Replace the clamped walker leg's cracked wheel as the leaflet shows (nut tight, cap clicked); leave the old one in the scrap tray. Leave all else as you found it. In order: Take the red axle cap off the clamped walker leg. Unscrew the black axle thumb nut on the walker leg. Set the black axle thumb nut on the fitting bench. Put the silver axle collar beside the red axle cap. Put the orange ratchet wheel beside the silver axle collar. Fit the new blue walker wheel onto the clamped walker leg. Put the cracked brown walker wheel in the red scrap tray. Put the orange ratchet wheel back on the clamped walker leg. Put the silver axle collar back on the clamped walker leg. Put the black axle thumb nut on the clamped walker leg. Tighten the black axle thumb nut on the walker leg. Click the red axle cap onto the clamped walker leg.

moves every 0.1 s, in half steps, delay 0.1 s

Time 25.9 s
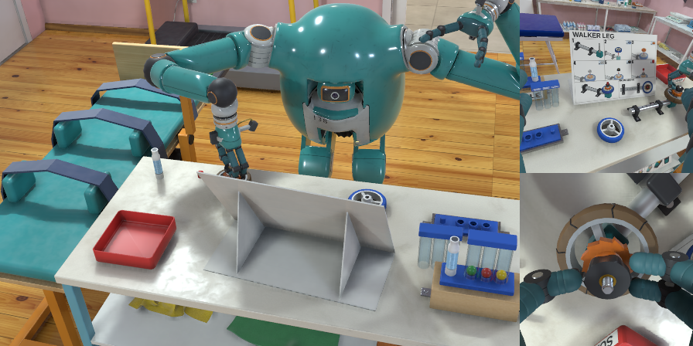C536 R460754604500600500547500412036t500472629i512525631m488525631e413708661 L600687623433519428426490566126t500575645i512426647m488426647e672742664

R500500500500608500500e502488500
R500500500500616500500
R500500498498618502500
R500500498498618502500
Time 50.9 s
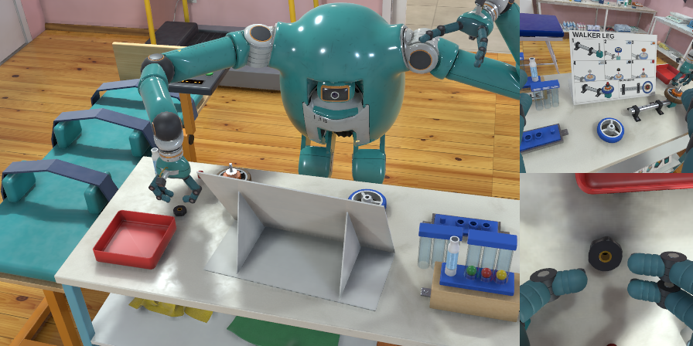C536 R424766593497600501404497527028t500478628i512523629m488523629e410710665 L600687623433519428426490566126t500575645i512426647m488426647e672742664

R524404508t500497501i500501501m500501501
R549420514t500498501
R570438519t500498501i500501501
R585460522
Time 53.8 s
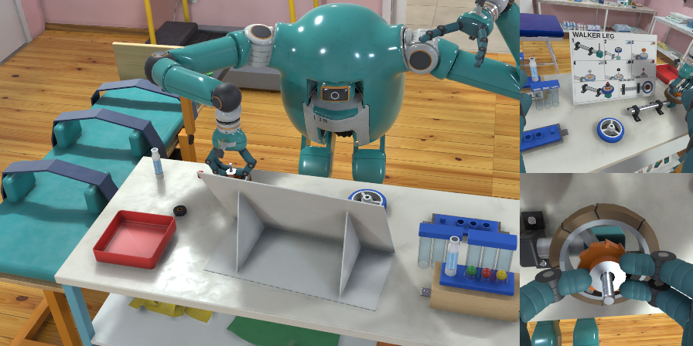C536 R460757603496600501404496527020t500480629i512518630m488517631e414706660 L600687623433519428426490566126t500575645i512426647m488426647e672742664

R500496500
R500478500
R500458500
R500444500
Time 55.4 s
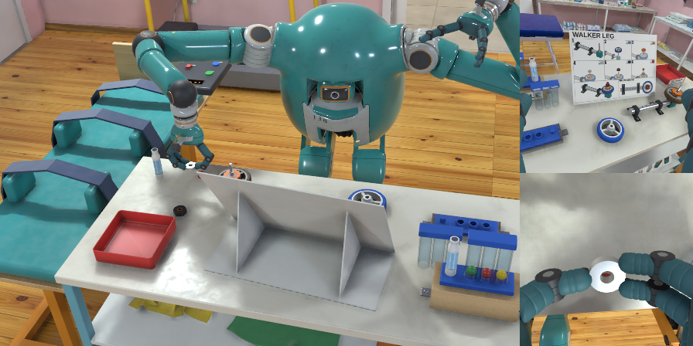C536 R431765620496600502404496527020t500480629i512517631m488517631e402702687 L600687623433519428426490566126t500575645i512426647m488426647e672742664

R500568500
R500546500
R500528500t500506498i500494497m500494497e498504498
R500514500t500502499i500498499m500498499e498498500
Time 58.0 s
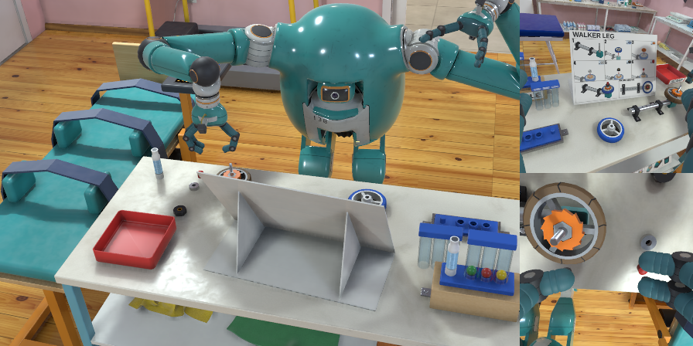C536 R451742608498600501401498512049t500466630i512532632m488533631e410699670 L600687623433519428426490566126t500575645i512426647m488426647e672742664

R548534474500490498500
R520558488
R504566499498498500500
R498562502
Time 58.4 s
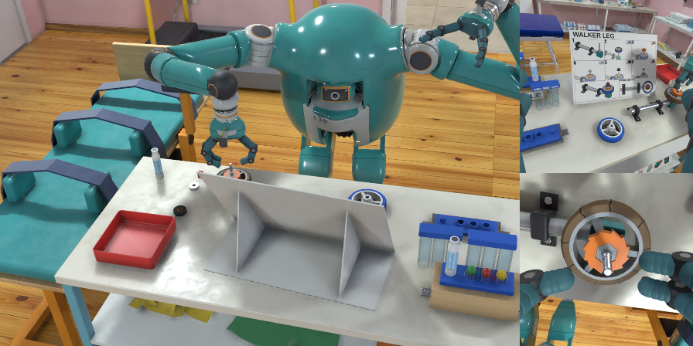C536 R460751603498600501400498505049t500466630i512532632m488533631e415703660 L600687623433519428426490566126t500575645i512426647m488426647e672742664

R498546500
R500528500
R500514500
hold
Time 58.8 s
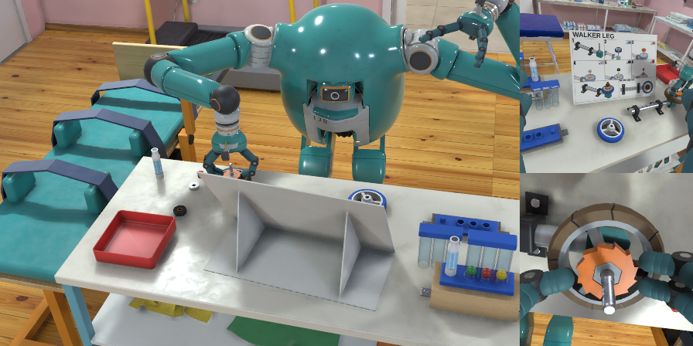C536 R460760604498600500400498504049t500466630i512532632m488533631e414708661 L600687623433519428426490566126t500575645i512426647m488426647e672742664

hold
Rt500504499i500496499m500496499
Rt500505499m500495499
Ri500496499
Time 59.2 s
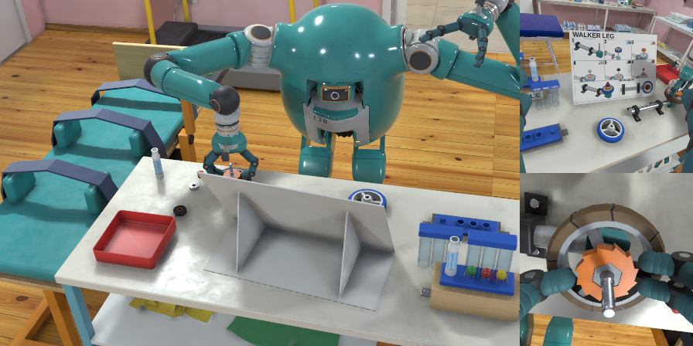C536 R460760604498600500400498504046t500468630i512531631m488531631e413708661 L600687623433519428426490566126t500575645i512426647m488426647e672742664

Rt500505500i500494500m500495500
Rt500503499i500498499m500499499
Rt500506498i500496498m500496498
Rt500510496i500493497m500494497
Rt500510496i500492497m500493497
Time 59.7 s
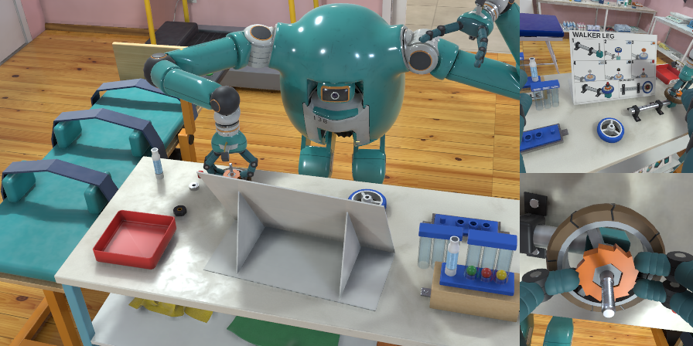C536 R460760604498600500400498504041t500471629i512528631m488528630e413708661 L600687623433519428426490566126t500575645i512426647m488426647e672742664

Rm500493498
hold
hold
R500476500
R500452500e504476499
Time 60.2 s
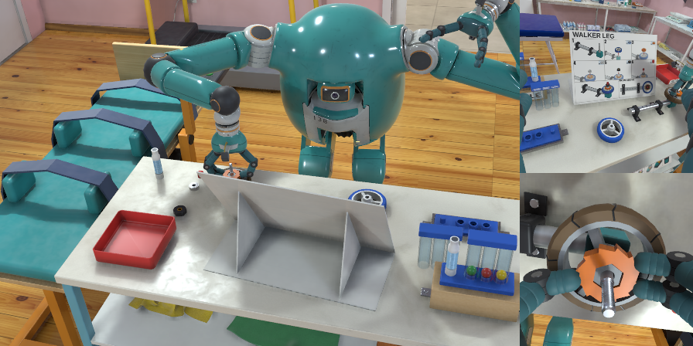C536 R460759604498600500400498504040t500472629i512528630m488528630e413708661 L600687623433519428426490566126t500575645i512426647m488426647e672742664

R500440500e506468499
R498440500
R488444500
R472454503
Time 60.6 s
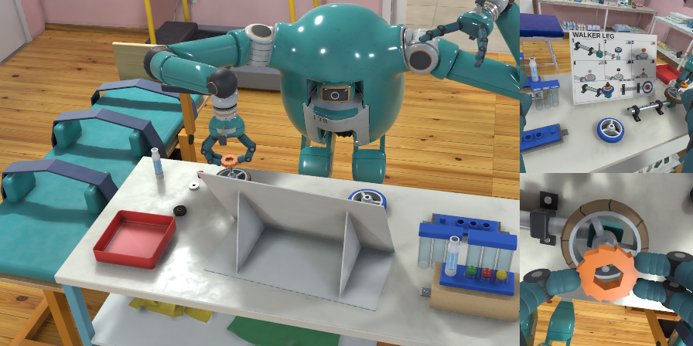C536 R460746604498600500400498504040t500472629i512528630m488528630e414702661 L600687623433519428426490566126t500575645i512426647m488426647e672742664

R440478506502500500500
R410502509
R396520511
R400534511
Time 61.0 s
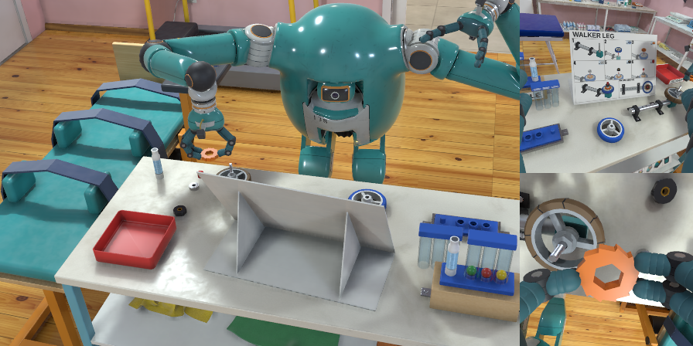C536 R445743605498600500400498505040t500472629i512528630m488528630e411701667 L600687623433519428426490566126t500575645i512426647m488426647e672742664

R418558508
R438580506
R464596504e488522522
R486602502e493524509
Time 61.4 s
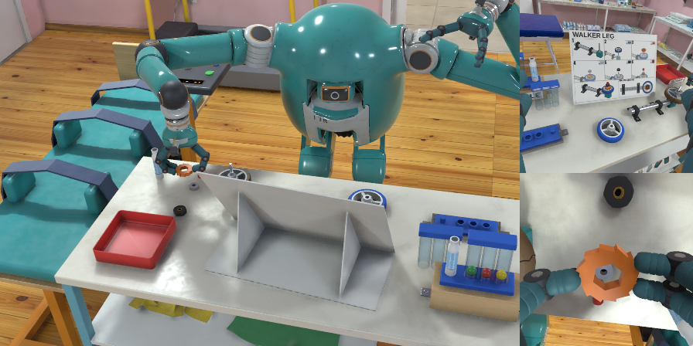C536 R428758606498600500400498505040t500472629i512528630m488528630e406704676 L600687623433519428426490566126t500575645i512426647m488426647e672742664

R498592500
R502574500
R502552502
R500530502t500507497i500494498m500495499
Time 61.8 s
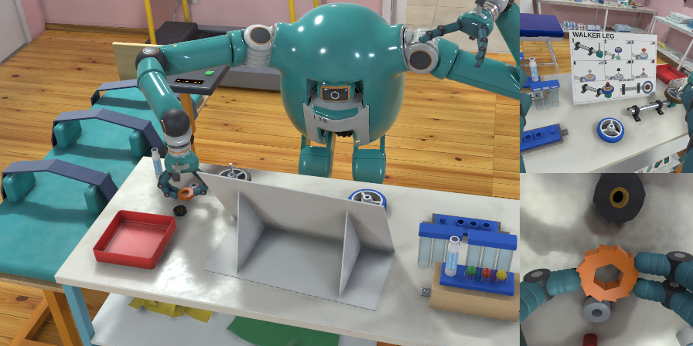C536 R427776606498600501400498505040t500472629i512528630m488528630e405710677 L600687623433519428426490566126t500575645i512426647m488426647e672742664

R500512500t500502499i500498499m500498499
Rt500499500i500501500m500501500
Rt500498500i500502500m500502500
Rt500497500i500503500m500503501
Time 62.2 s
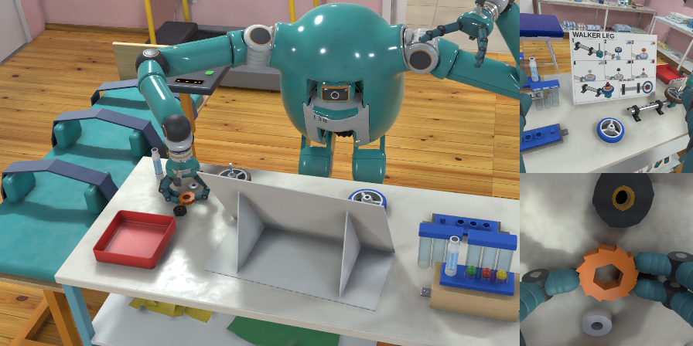C536 R427779606498600500400498505042t500470629i512529631m488529630e405711677 L600687623433519428426490566126t500575645i512426647m488426647e672742664

Ri500503501m500503501
hold
Rt500498501
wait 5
L500502498
L497504494502502502500e497502492
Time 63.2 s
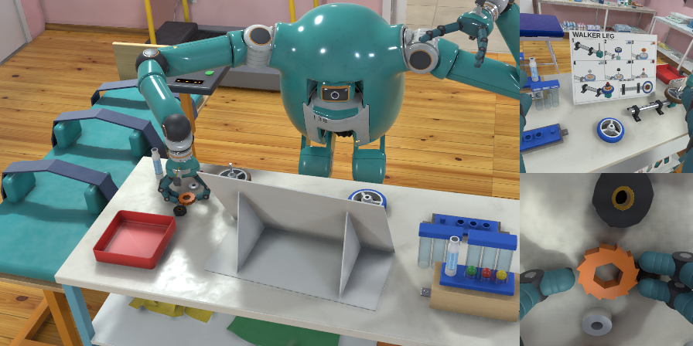C536 R427779606498600500400498505049t500467630i512532632m488532631e405711677 L600687623433519428426490566126t500575645i512426647m488426647e672742664

L494506491506502501500e495500485
L493508485509502503500e493500483
L491510481509502503500e493504485
L488514480511502502500e490506477
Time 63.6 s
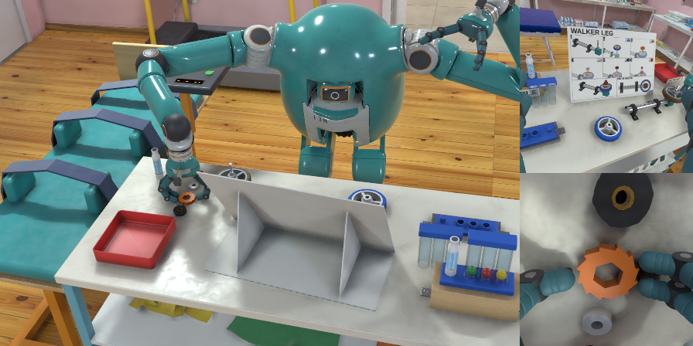C536 R427779606498600500400498505049t500467630i512532632m488532631e405711677 L599688621432521430427487567126t500575645i512426647m488426647e671743662

L484516476512504502500e487504472
L481520473515504504500e485504470
L477522471517504503500e484504466
L473524470518504501500e482502463
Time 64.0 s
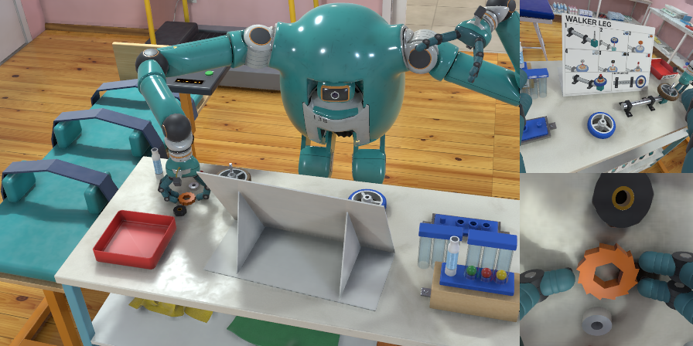C536 R427779606498600500400498505049t500467630i512532632m488532631e405712677 L595692615429526434429478567126t500575645i512426647m488426647e668744656

L468526469518506499500e479500461
L462528468520506499500e477500457
L458532468522506496500e474498456
L454532469519504495500e472496454
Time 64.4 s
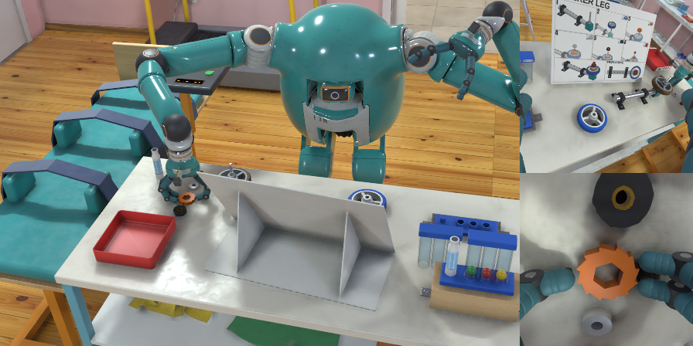C536 R427779606498600500400498505049t500467630i512532632m488532631e405712677 L588698609427535442432468566126t500575645i512426647m488426647e664744647

L450534470521504494500e470494452
L449536472521504492500e468492453
L445538477518504489500e468488455
L444540479518504487500e466484455
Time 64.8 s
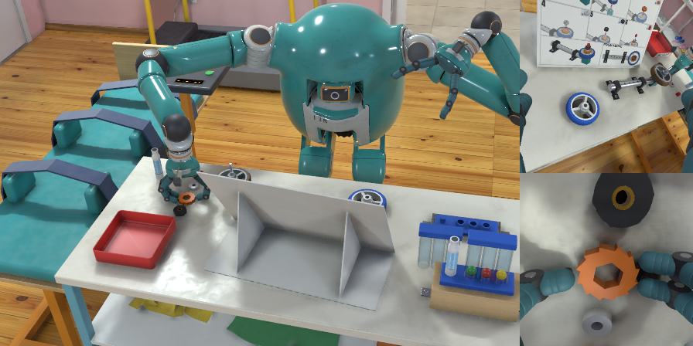C536 R427779606498600500400498505049t500467630i512532632m488532631e405712677 L577705602427547451433461563126t500575645i512426647m488426647e657743636

L444538481518504485500e464480455
L447538485517502483500e462478458
L449540486515500481500e463476460
L449542488513500480500e463474462
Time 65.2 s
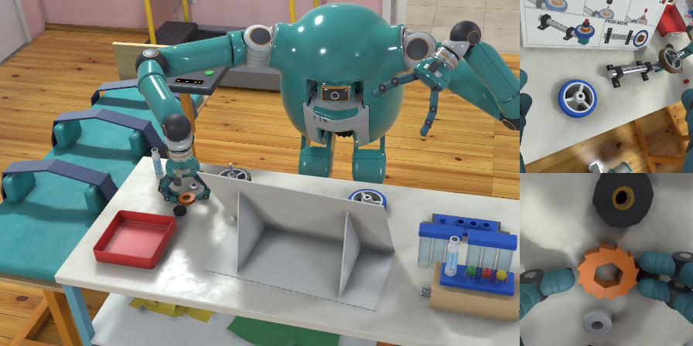C536 R427779606498600500400498505049t500467630i512532632m488532631e405711677 L565714598432562460430461559126t500575645i512426647m488426647e650738627

L454540492510500478500
L458538493509498478500
L464538494507496479500
L468536493504496477500e469468473
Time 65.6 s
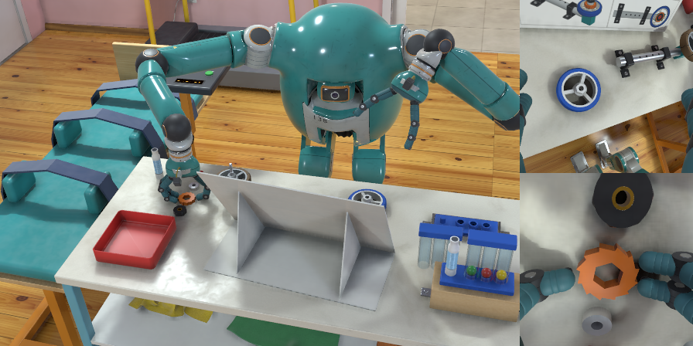C536 R427779606498600500400498505049t500467630i512532632m488532631e405711677 L555724596443575466423467556126t500575645i512426647m488426647e642733618

L472532492502496477500e472464476
L479530493503494479500e472468480
L483528495501494480500e477470484
L487526494499496482500e475474486
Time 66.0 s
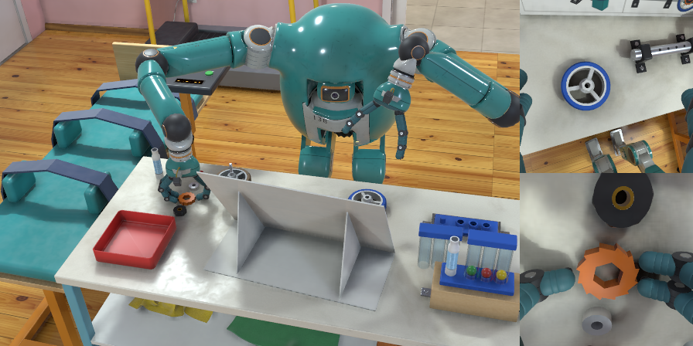C536 R427779606498600500400498505049t500467630i512532632m488532631e405712677 L550731594459585467417480552126t500575645i512426647m488426647e635726613

L490522491499496482500e480478487
L495518493497494484500e480480489
L497514494498494486500e487478492
L497514496498496488500e489482494
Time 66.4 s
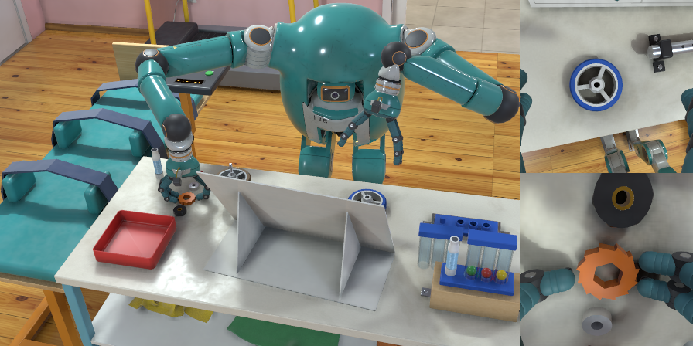C536 R427779606498600500400498505049t500467630i512532632m488532631e405712677 L548736592472589464413492548126t500575645i512426647m488426647e630720610

L497510494498496490500e489488494
L499506496499498494500e491490497
L500504498497498496500e498494498
hold
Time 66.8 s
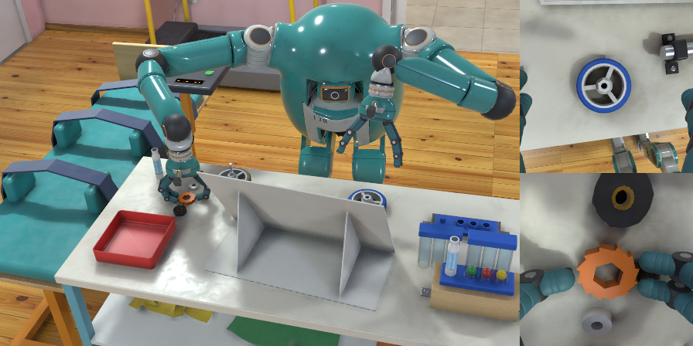C536 R427779606498600500400498505049t500467630i512532632m488532631e405711677 L548739591480591463411499546126t500575645i512426647m488426647e628717609

hold
hold
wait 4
L502500498
hold
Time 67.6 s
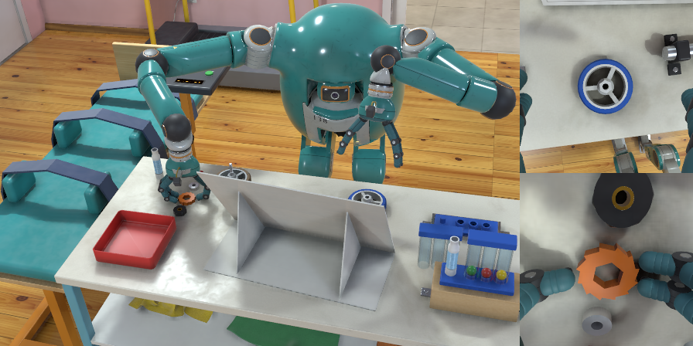C536 R427779606498600500400498505049t500467630i512532632m488532631e405712677 L548739591480590462411500545126t500575645i512426647m488426647e627717609

hold
hold
R500482500t500496506i500508510m500508511 L500504500t500492500i500508500m500508500e502494502
R500460500t500488514i500516515m500516516 L500510500t500490501i500504501m500504501e507494503
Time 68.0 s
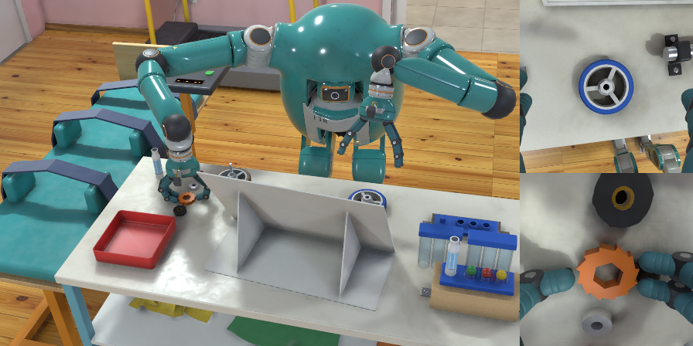C536 R427779606498600500400498505049t500467630i512533632m488532631e405712677 L548739591481590462411500545126t500575646i512426647m488426647e628717609

R500438500t500476514i500523513m500523513 L500514502t500485504i500511503m500511503e509492505
R500424500t500475509i500521506m500521506 L500516500t500498499i500504499m500504499e511492504
R500416498i500514502m500514501 L502520500t500501499i500502499m500502499
R504416499498500500500i500507500 L500524500i500500498m500500498
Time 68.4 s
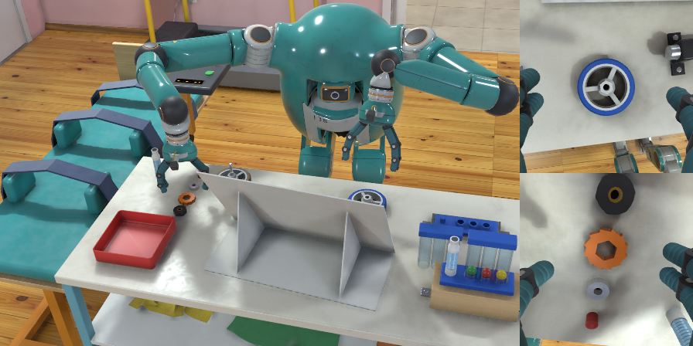C536 R427764606498600500400498505099t500442646i512558647m488558647e405707677 L548742591481590462411500545110t500563647i512436648m488436648e629715609

R514416500494502501500t500497499 L500526500t500499499i500501499m500501499
R524422500490504502500 L500528500t500491502i500508502m500508502
R538438498482506501500m500501500e502474510 L500530500t500475502i500520502m500520502
R550454498476506502500e499478516 L500530500t500496501i500504501m500504501
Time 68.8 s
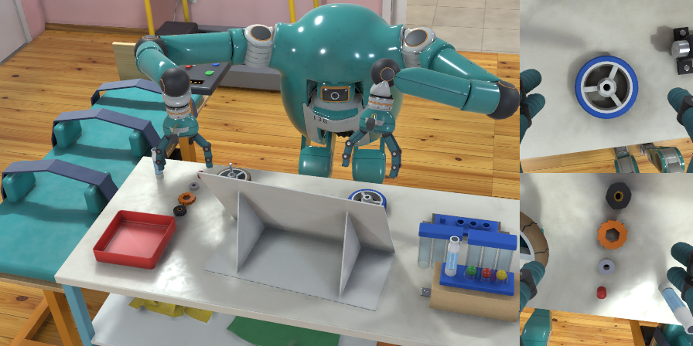C536 R431746606497600493400498507108t500437645i512562647m488562647e405702678 L548748591480590462411500545104t500561647i512440648m488440648e630718610

R559472498472508503500e498486514 L500530500t500491500i500508500m500508500
R560488498472508503500e498490512 L500532500t500514497i500489498m500489498
R558496496472508503500e497496509 L500530500
R558502496474506500500 L500528500t500511498
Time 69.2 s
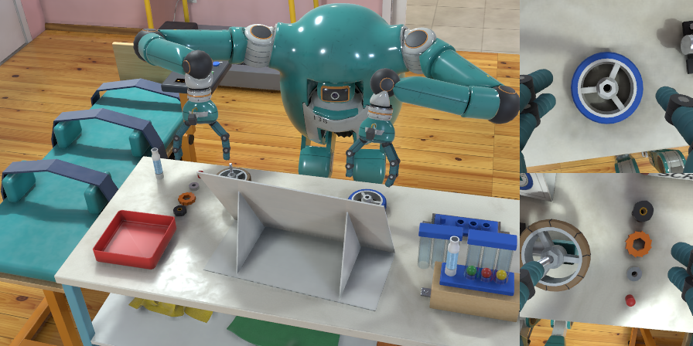C536 R444741605494596473401498513109t500436645i512562647m488563647e405698681 L548755591480590462411500545095t500556647i512444648m488444648e631722611

R554512497478504500500 L500524500
R548524498482504499500 L500522500
R540534497490504500500 L500518500
R530540497 L500516500
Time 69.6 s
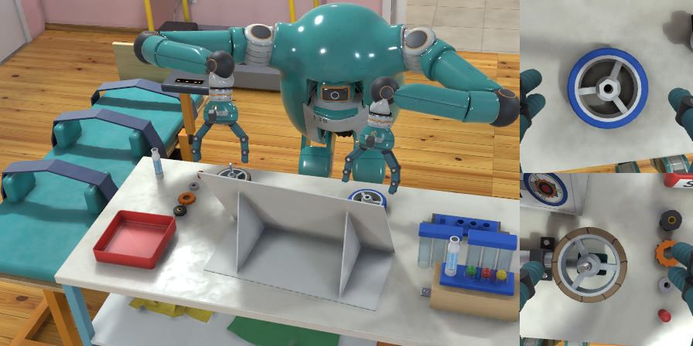C536 R455744605493591459402500517109t500436645i512562647m488563647e405699680 L548760591480590462411500545108t500563646i512438647m488438647e632724611

R524540498 L500512500
R518534499 L500508500
R510518500 L500504500
hold
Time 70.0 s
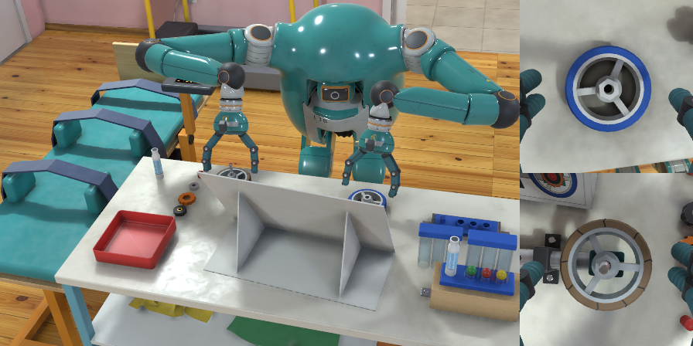C536 R460752604492591458402500518109t500436645i512562647m488563647e406703675 L548763591480590462411500545109t500564646i512438647m488438647e632726612

R500500500
hold
R498502500 L500504500
R498514500 L496518501
R500526500 L492532499
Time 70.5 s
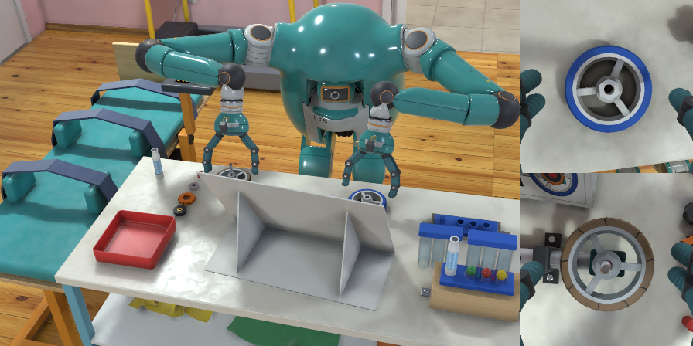C536 R460753604492591458402500518109t500436645i512562647m488563647e406703675 L548764591480590462411500545109t500564646i512438647m488438647e633726612

R500530500 L494542499
R498530500 L500544500500500498500
R500522500 L500534500
R500516500 L500522500
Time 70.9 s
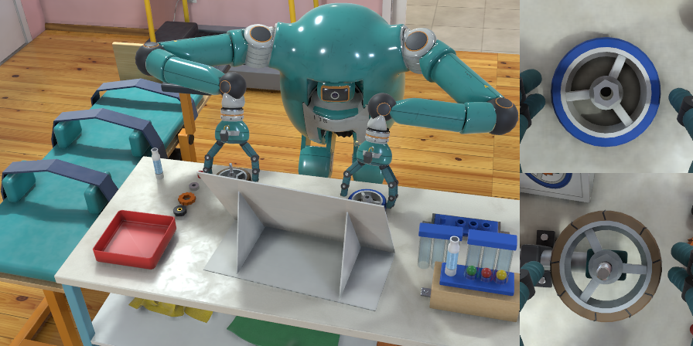C536 R460759604492591459402500518109t500436645i512562647m488563647e406706675 L547772591481590462411500546109t500564646i512438647m488438647e632731612

L500512500
hold
hold
Rt500505500i500496500m500496500 Lt500495500i500504500m500505500
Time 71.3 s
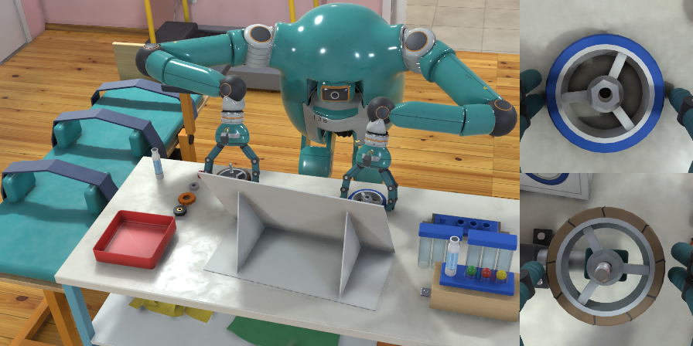C536 R460761604492591459402500518109t500436645i512562647m488563647e406707675 L546774591481590461411501546109t500564646i512438647m488437646e632732612

Rt500506500i500495500m500495500 Lt500494500i500505500m500506500
Ri500495500m500495500
Ri500495500m500495500 Li500505500m500507501
Ri500495500m500495500 Li500505500m500508501
Rt500502500i500495500m500495500 Lt500498500i500505500
Rt500503500i500495500m500495500 Li500501500m500508501
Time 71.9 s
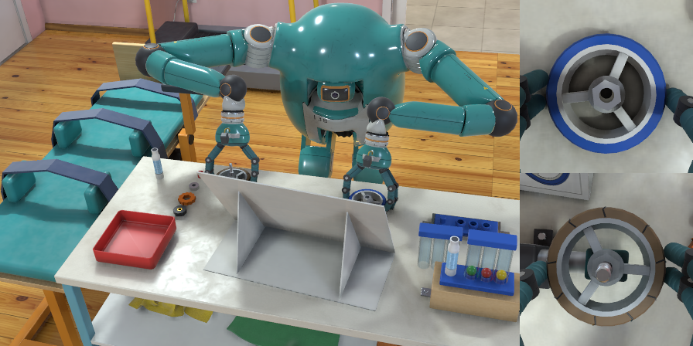C536 R460760604492591459402500518096t500442645i512555646m488555646e406707675 L547774591481590461411501546099t500558646i512445647m488439646e632732612

Rt500502501i500498501m500497501 Lt500502500m500508501
Rt500510501i500493501m500492501
Rt500518501i500487501m500487501 Lm500508501
Rt500520500i500485500m500486500 Lm500508501
Rt500520500i500484500m500484500
Rt500520500 Lm500508501
Lt500495500i500503500m500505501
Lt500487501i500509501m500511502
Lt500480501i500514501m500516502
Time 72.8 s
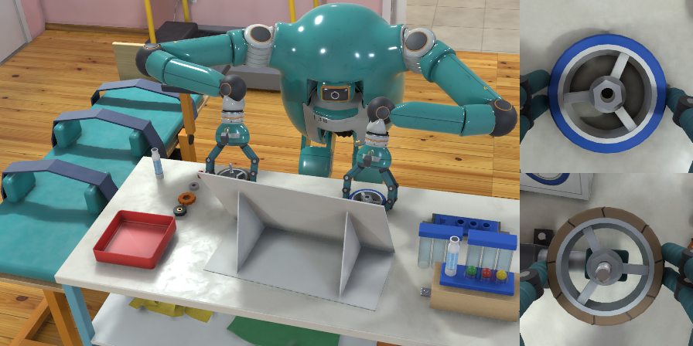C536 R460760604492591458402500518092t500444646i512553647m488553647e406707675 L547774591482590461411501546097t500558646i512445646m488443646e632732612

Lt500481500i500516500m500519501
Li500519500
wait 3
R500476500 L498480502
R500452498e501472504 L498452502
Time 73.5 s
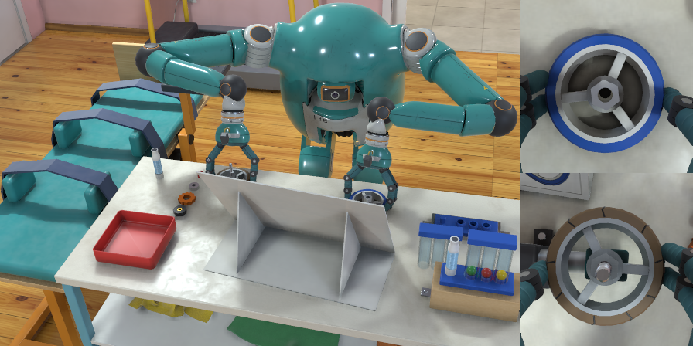C536 R460760604492591458402500518092t500444646i512553647m488553647e406707675 L547774591482590461411502545092t500555646i512445646m488445646e632732612

R500436498 L500424498
R500434500 L500408500500500502500
R500434500 L496404501
R493438495500502500500 L490402500502502500500t500481500i500516500m500514500
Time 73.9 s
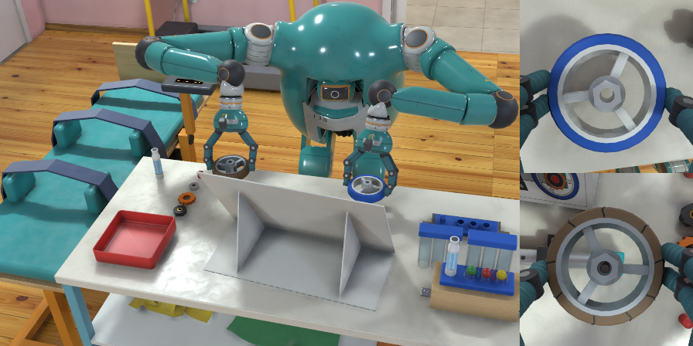C536 R460748604492591458402500518092t500444646i512553647m488553647e406701675 L547759591481590462411500546092t500556646i512447647m488447647e631724611

R466462477502512500500 L472412501502508500500
R438488460502522500500 L450424502502512500500
R420506448502528500500 L427448502502516500500e438452478
R413512442502530500500 L411470501500520500500e428460480
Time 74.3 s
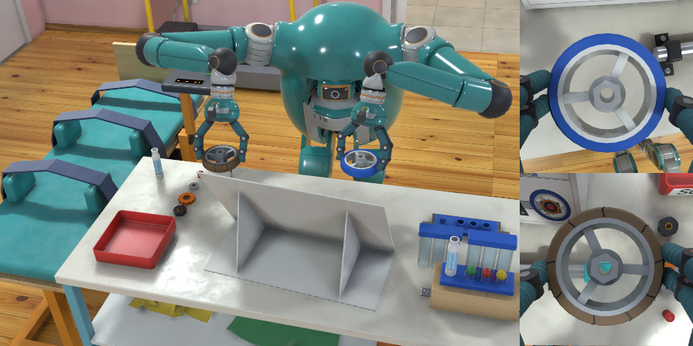C536 R453739599489591460403500526092t500444646i512553647m488553647e407699675 L541740591479591464413500550092t500556646i512447647m488447646e623714607

R411514442502532500500e505508481 L405488502500522500500e418486481
R411514442500532500500e509504478 L403498504500524500500e416500486
R411516440498532500500 L405504504500524500500e419502491
R411520440498532502500 L403502502500524502500e424496496
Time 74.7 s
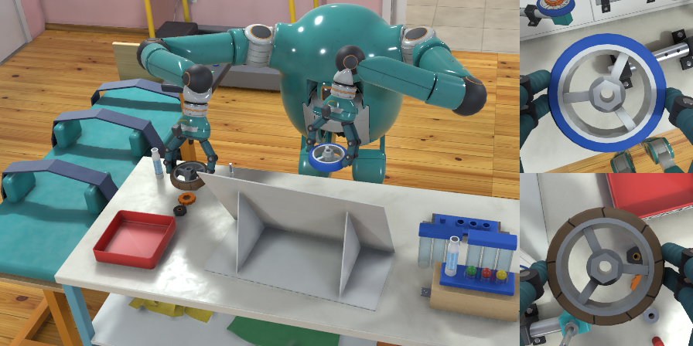C536 R433742586481592466412500548092t500444646i512553647m488553647e409701671 L520737592474591468423500564092t500556646i512447647m488447646e605709603

R413526442499532504500 L403502502498524502500e423498501
R416534445498530502500 L405502504498522502500
R420546447496528503500 L407504503498522502500
R427554451497526505500 L409502503498522502500
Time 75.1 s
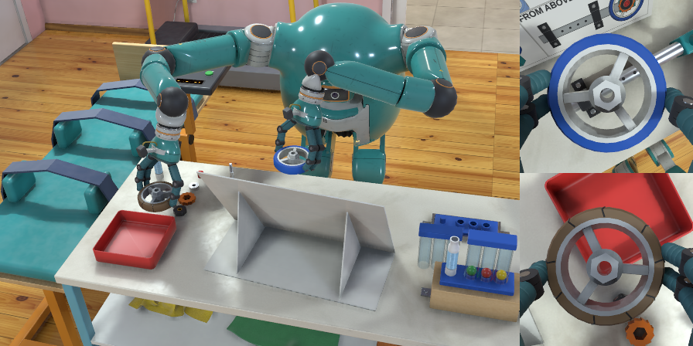C536 R414748573473592471427500568092t500444646i512553647m488553647e413705662 L498737592469591474436500576092t500556646i512447647m488447646e587709602

R443550461497522505500 L427502502498518502500
R459538472496516503500 L450500502498512502500
R479520485496508503500 L476500502498506502500
L492498501
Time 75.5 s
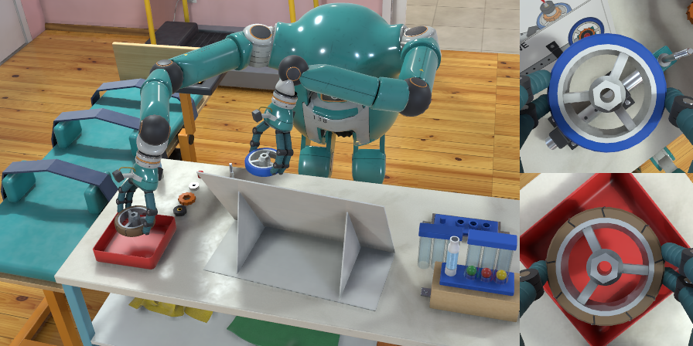C536 R401759565467591475439500579092t500444646i512553647m488553647e418710654 L482738593465591478447500585092t500556646i512447647m488447646e574708605

hold
hold
R500516500 L482502511
R500530500500502500500 L460504525
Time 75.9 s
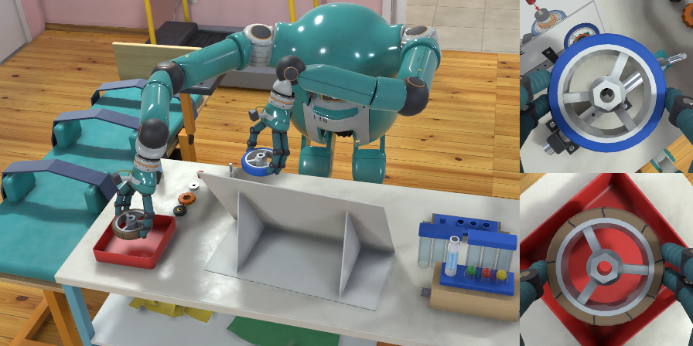C536 R400759564466590474440500580092t500444646i512553647m488553647e419711654 L481737593464591478447500585092t500556646i512447647m488447646e573708605

R500540500 L438506539500500498500
R500542500 L429506546
R500538502 L432508544498500498500
R500528500 L447508533
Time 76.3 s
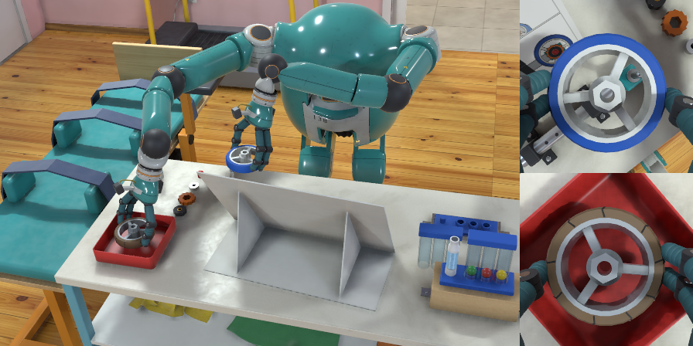C536 R400768564466591475440500580092t500444646i512553647m488553647e419715654 L469739600465591478447500585092t500556646i512447647m488447646e561707610

R500522500 L467514522
R502516500 L486518511500500500500
R502508500 L495512505
hold
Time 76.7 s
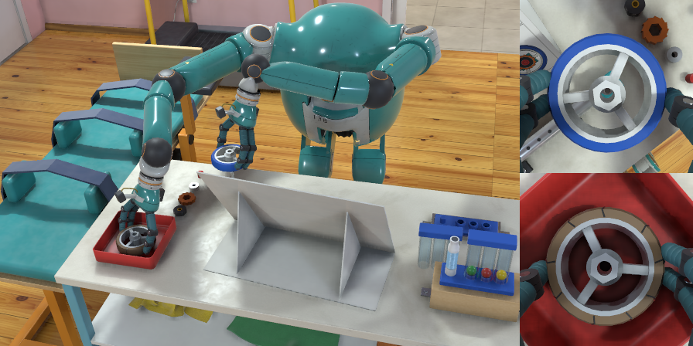C536 R400773564466590475441500580092t500444646i512553647m488553647e419717654 L460742605466591477447502585092t500556646i512447647m488447646e553707614

L500500500
hold
hold
hold
Rt500510500i500492500m500492500 L502508498
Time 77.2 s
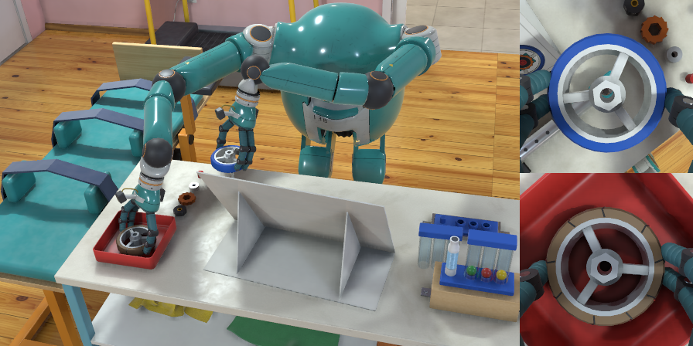C536 R400773564466590475440500580092t500444646i512553647m488553647e419717654 L460742606465591477447502585092t500556646i512447647m488447646e553707614

Rt500499500i500500501m500500501 L502518498
Rt500499500i500502500m500502500 L500528498
Rt500498500i500503500m500503500 L500534498
Rt500497500i500504500m500504500 L500540500
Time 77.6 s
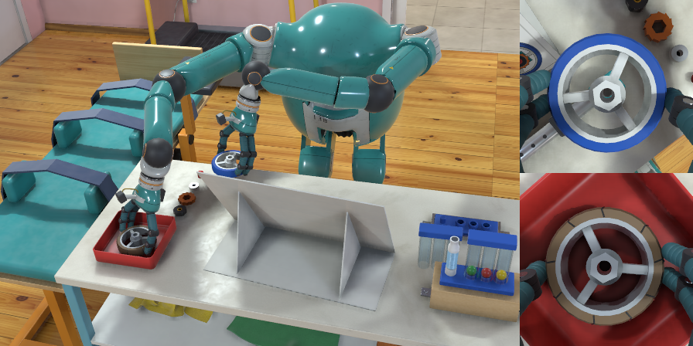C536 R400773564466590475440500580096t500442645i512555647m488554647e419717653 L460747605465591477447502585092t500556646i512447647m488447646e554709613

R498500500t500496500i500504500m500505500 L500544500
R498486500t500498500m500506500 L500546500
R500466500 L500544500
R500446500t500501500m500502499 L500532500
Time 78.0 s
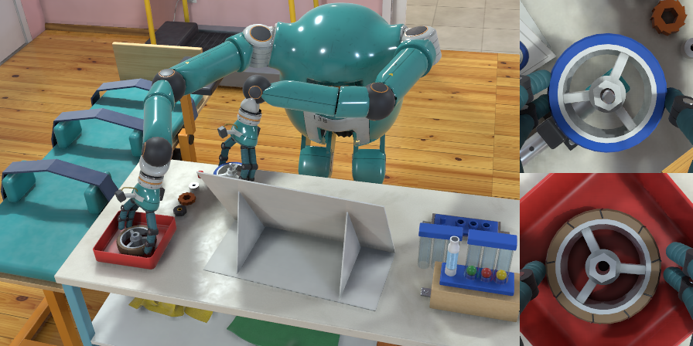C536 R400771564466591475440500580104t500438645i512558647m488559647e419717654 L460757605465591477447501585092t500556646i512447647m488447646e554715613

R500438500m500500499 L502520502
R500446500m500499500 L500510502
R500464500 L500506500
R498482500
